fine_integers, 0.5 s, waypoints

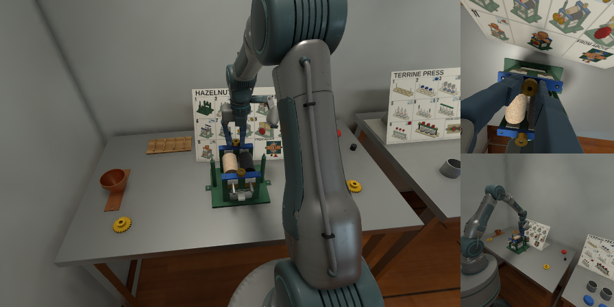R 587 61 162, 1 0 -100, -12 -99 0, 27. Base. Camera -80 147 713, 74 -6 -67, -9 -100 -2
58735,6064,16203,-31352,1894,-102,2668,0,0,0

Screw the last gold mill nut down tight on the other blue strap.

58701,6121,15709,-31356,1890,-87,0,-3,20,1
